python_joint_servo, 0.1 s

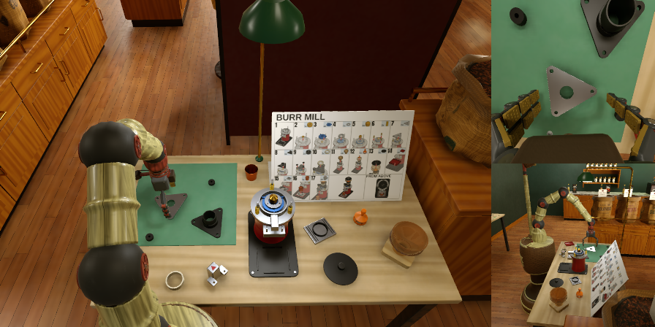R joints 20 17 35 89 0 38 91, 557 -195 55, -1 0 -100, -93 36 0, 132. Torso joints 144. Base. Camera -230 -119 1084, 59 -31 -75, -47 -88 -1
arm.servo_j([0.353, 0.301, 0.612, 1.557, -0.007, 0.671, 1.596])
arm.gripper.move(0.132)
torso.move(0.144)
base.move(0.000, 0.000, 0.000)

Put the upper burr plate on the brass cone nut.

arm.servo_j([0.352, 0.304, 0.613, 1.555, 0.001, 0.665, 1.598])
